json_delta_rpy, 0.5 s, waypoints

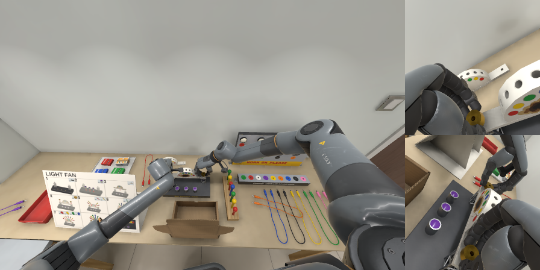R 543 -90 113, -1 -1 -100, 27 96 -1, 17, tips 17 30 123, 25 64 124, 6 63 123, -13 42 56. L 580 95 113, -2 0 -100, -100 -3 2, 17, tips 16 -30 123, 25 -64 124, 6 -63 124, -13 -42 57. Base. Camera 132 -14 781, 73 -13 -67, -17 -99 0

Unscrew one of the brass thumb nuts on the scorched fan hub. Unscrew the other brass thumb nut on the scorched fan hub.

{"right": {"position": {"x": 2.0, "y": -0.5, "z": 0.0}, "rotation": {"roll": 0.9, "pitch": 0.0, "yaw": 38.7}, "grip": 0.02, "thumb": {"thumb_x": 1.6, "thumb_y": 18.5, "thumb_z": -6.2}, "index": {"index_x": -0.9, "index_y": -7.1, "index_z": -2.1}, "middle": {"middle_x": 0.0, "middle_y": -5.5, "middle_z": -2.0}, "ring": {"ring_x": 0.2, "ring_y": -0.4, "ring_z": 0.7}}, "left": {"position": {"x": 0.5, "y": -1.4, "z": 1.9}, "rotation": {"roll": 1.0, "pitch": -0.4, "yaw": 38.8}, "grip": 0.03, "thumb": {"thumb_x": 3.0, "thumb_y": -18.6, "thumb_z": -6.0}, "index": {"index_x": -1.0, "index_y": 8.1, "index_z": -2.0}, "middle": {"middle_x": 0.0, "middle_y": 8.5, "middle_z": -3.2}, "ring": {"ring_x": 0.2, "ring_y": 0.3, "ring_z": 0.1}}}
